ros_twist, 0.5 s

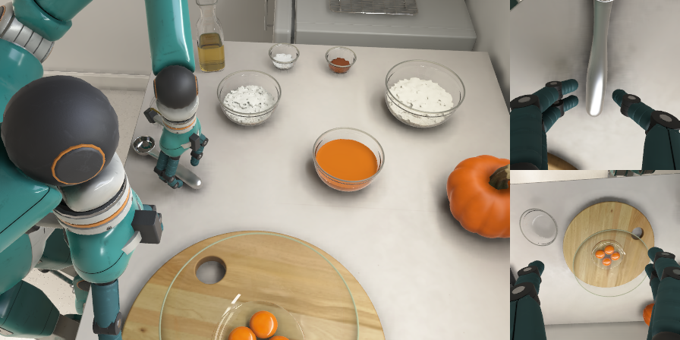R 426 -315 356, 0 0 -100, 0 100 0, 126, tips 0 -75 146, 12 74 147, -12 74 147. L 387 87 33, -5 4 -100, 57 82 0, 43, tips 0 31 145, 12 -29 146, -12 -29 146. Camera 565 -531 834, -3 62 -79, 100 6 0

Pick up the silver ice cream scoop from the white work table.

right_twist: {linear: {x: 0.000, y: 0.000, z: 0.000}, angular: {x: 0.00, y: 0.00, z: 0.00}}
right_gripper: {position: 0.126}
right_thumb: {thumb_x: 0.000, thumb_y: 0.000, thumb_z: 0.000}
right_index: {index_x: 0.000, index_y: 0.000, index_z: 0.000}
right_middle: {middle_x: 0.000, middle_y: 0.000, middle_z: 0.000}
left_twist: {linear: {x: -0.001, y: 0.000, z: -0.022}, angular: {x: 0.00, y: 0.00, z: -0.01}}
left_gripper: {position: 0.039}
left_thumb: {thumb_x: 0.000, thumb_y: -0.007, thumb_z: 0.000}
left_index: {index_x: 0.000, index_y: 0.007, index_z: 0.000}
left_middle: {middle_x: 0.000, middle_y: 0.007, middle_z: 0.000}
